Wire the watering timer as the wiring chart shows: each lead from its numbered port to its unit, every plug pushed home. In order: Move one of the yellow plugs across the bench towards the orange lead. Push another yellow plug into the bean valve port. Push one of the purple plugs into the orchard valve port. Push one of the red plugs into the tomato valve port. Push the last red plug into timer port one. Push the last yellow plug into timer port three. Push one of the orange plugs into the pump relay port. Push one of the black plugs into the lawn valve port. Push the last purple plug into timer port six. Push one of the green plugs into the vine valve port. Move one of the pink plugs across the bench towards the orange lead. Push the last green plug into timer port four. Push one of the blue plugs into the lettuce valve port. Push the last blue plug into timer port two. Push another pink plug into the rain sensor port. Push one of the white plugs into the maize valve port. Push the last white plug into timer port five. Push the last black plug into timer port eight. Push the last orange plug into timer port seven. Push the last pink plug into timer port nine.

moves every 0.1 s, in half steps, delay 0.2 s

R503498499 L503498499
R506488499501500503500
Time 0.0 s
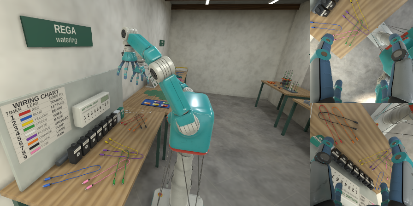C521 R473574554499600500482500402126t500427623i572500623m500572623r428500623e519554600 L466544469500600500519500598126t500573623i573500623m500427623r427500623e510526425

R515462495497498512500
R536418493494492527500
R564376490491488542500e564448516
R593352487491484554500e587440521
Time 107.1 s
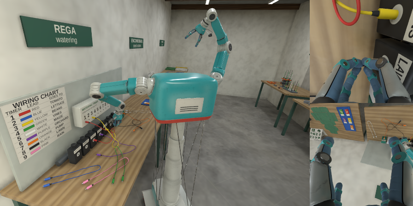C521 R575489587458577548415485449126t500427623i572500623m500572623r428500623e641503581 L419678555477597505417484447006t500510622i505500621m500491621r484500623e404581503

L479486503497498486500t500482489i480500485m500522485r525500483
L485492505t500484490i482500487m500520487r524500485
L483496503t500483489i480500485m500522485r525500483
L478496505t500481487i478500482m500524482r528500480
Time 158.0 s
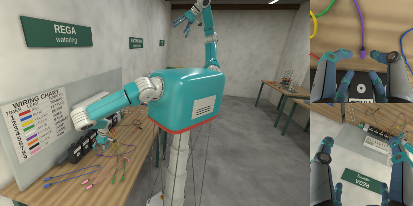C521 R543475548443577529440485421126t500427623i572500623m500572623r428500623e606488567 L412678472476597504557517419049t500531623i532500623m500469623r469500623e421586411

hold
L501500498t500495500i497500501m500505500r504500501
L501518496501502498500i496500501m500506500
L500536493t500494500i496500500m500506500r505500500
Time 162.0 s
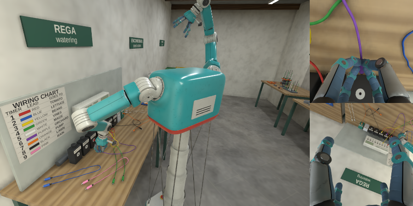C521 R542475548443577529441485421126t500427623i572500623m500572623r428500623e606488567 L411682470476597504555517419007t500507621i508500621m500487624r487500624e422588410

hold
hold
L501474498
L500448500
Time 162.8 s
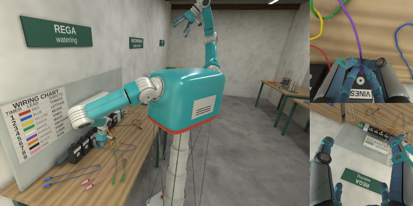C521 R542475548443577529441485421126t500427623i572500623m500572623r428500623e606488567 L411664471476597504556517419006t500507621i508500622m500487624r487500624e419579407

L512370529t500484489i474500480m500532476r531500477e480432508
L521378548t500482487i472500477m500535472r534500473
L540406574498502499500
L556438597t500484489i475500480m500532476r531500477
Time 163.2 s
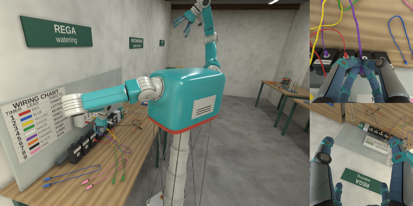C521 R542474548443577529441485421126t500427623i572500623m500572623r428500623e606488567 L414640477476597504556517419006t500507621i508500622m500487624r487500624e415565408

L557468614500504500500t500486491i477500483m500530479r528500480
L546486623500504500500t500488492i480500486m500527482r526500483
L525496629500504500500
L503502631500504500500
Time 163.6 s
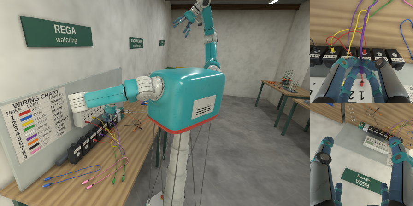C521 R542475548443577529440485421126t500427623i572500623m500572623r428500623e606488567 L424632501476597505554517417006t500507621i508500622m500487624r487500624e414572431

L482506629500504500500t500487491i478500484m500529480r527500481
L467508624502504501500t500485489i476500481m500531477r530500478e534498608
L450516613502504501500t500483487i473500478m500534473r533500474
L438522598t500482487i472500477m500535472r534500473
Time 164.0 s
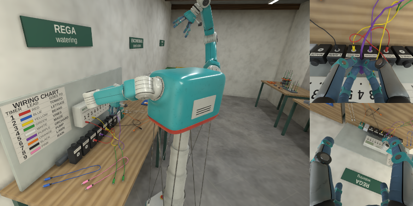C521 R542475548443577529440485421126t500427623i572500623m500572623r428500623e606488567 L421634529477597504551516416006t500507621i508500622m500487624r487500624e421575457

L433526573
L435528548
L442524527
L455516514
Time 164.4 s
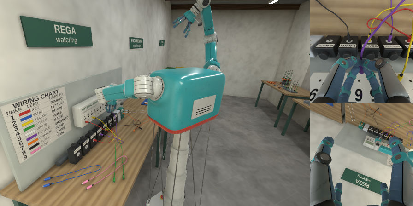C521 R542475548443577529440485421126t500427623i572500623m500572623r428500623e606488567 L406641547477597505551516415006t500506621i508500622m500487624r487500624e430575474

L476508504
L493500500t500484489i475500480m500533475r531500476
Lt500488493i480500486m500527482r526500483
hold
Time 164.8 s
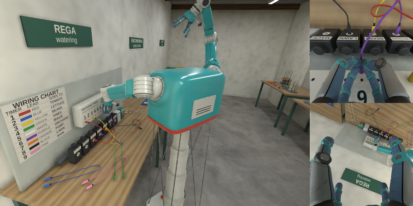C521 R542475548443577529441485421126t500427623i572500623m500572623r428500623e606488567 L401643548477597505551517415006t500506621i508500622m500487624r487500624e433575478

Lt500488492
Lm500528481r526500482
L493490500499500497500
L482484502498500492500
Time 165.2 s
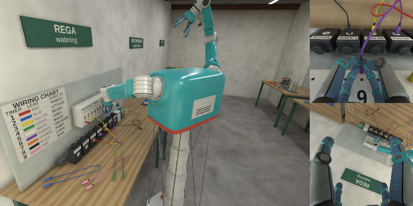C521 R542475548443577529441485421126t500427623i572500623m500572623r428500623e606488567 L401643548477597505551517415006t500506621i508500622m500487624r487500624e433575478

L481484504
L486492503
L487494501
L487494501
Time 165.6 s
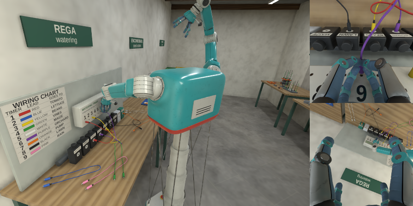C521 R542475548443577529441485421126t500427623i572500623m500572623r428500623e606488567 L397641549481598505551514415006t500506621i508500622m500487624r487500624e436573482

L487496501501500503500t500486490i477500482m500531478r529500479
L484496502501500506500t500484488i474500479m500533475r532500476
L482496502501500506500t500482486i472500476m500536471r534500472
L479496503
